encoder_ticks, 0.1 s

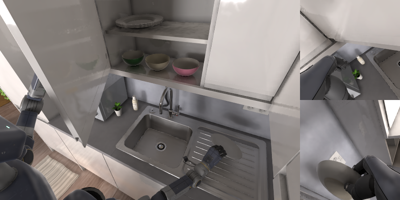R joints 29 37 1 39 -9 31 5, 706 -517 134, 83 -43 -36, 35 -11 93, 0, tips 15 39 123, 20 52 124, 4 50 124, -12 49 122, -27 54 108. L joints 41 103 -40 81 71 -108 34, 534 226 494, 4 -6 -100, -100 2 -4, 96, tips 15 12 123, 21 -106 124, 4 -106 125, -13 -107 122, -28 -104 102. Torso joints 703. Camera 78 -449 949, 67 40 -63, 47 -88 -6
2373,2467,2062,2487,1951,2397,2102,0,15,39,123,20,52,124,4,50,124,-12,49,122,-27,54,108,2512,3219,1596,2971,2852,818,2431,96,15,12,123,21,-106,124,4,-106,125,-13,-107,122,-28,-104,102,703

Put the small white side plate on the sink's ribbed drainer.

2388,2505,2047,2363,1936,2454,2108,0,17,70,107,20,33,115,5,45,121,-12,46,120,-26,53,108,2513,3218,1597,2972,2853,817,2430,96,15,12,123,21,-106,124,4,-106,125,-13,-107,122,-28,-104,102,703
